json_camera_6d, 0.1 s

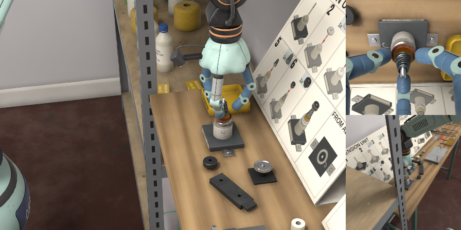R 100 -19 1132, 3 83 56, 36 -53 77, 33, tips 0 -24 146, 21 12 146, -21 13 146. Camera 703, -3 -83 -56
{"arm": {"position": [0.100, -0.019, 1.132], "rotation": [-0.933, -0.179, 0.312, 0.358, -0.534, 0.766], "gripper": 0.033, "thumb": [0.000, -0.024, 0.146], "index": [0.021, 0.012, 0.146], "middle": [-0.021, 0.013, 0.146]}}

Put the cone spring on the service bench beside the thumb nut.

{"arm": {"position": [0.100, -0.020, 1.132], "rotation": [-0.933, -0.180, 0.310, 0.358, -0.534, 0.766], "gripper": 0.026, "thumb": [0.000, -0.021, 0.146], "index": [0.018, 0.010, 0.146], "middle": [-0.017, 0.010, 0.146]}}
